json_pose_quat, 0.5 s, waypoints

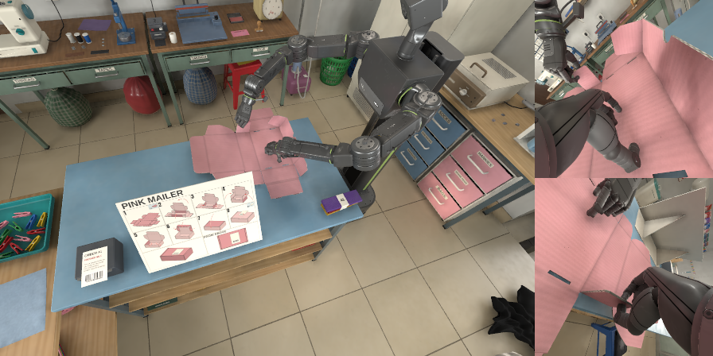R 680 -144 881, 35 -20 -91, 36 93 -6, 0, tips 15 30 91, 16 43 92, 6 36 55, -8 34 50, -18 34 45. L 565 40 826, 0 -1 -100, -25 97 -1, 38, tips 13 -5 95, 13 -74 97, 6 -37 62, -9 -34 56, -18 -33 50. Base. Camera 870 713 1777, -21 -50 -84, -95 30 6
{"right": {"position": [0.680, -0.144, 0.881], "rotation": [0.195, 0.172, 0.963, -0.067], "gripper": 0.000, "thumb": [0.015, 0.030, 0.091], "index": [0.016, 0.043, 0.092], "middle": [0.006, 0.036, 0.055], "ring": [-0.008, 0.034, 0.050], "little": [-0.018, 0.034, 0.045]}, "left": {"position": [0.565, 0.040, 0.826], "rotation": [0.001, -0.126, 0.992, -0.003], "gripper": 0.038, "thumb": [0.013, -0.005, 0.095], "index": [0.013, -0.074, 0.097], "middle": [0.006, -0.037, 0.062], "ring": [-0.009, -0.034, 0.056], "little": [-0.018, -0.033, 0.050]}, "base": [0.000, 0.000, 0.000]}

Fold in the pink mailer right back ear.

{"right": {"position": [0.639, -0.136, 0.887], "rotation": [0.189, 0.133, 0.972, -0.032], "thumb": [0.018, 0.051, 0.076], "index": [0.021, 0.022, 0.074], "middle": [0.006, 0.038, 0.053], "ring": [-0.008, 0.035, 0.048], "little": [-0.018, 0.035, 0.043]}, "left": {"position": [0.565, 0.041, 0.812], "rotation": [-0.002, -0.126, 0.992, 0.002], "thumb": [0.014, -0.008, 0.097], "index": [0.011, -0.079, 0.098]}}
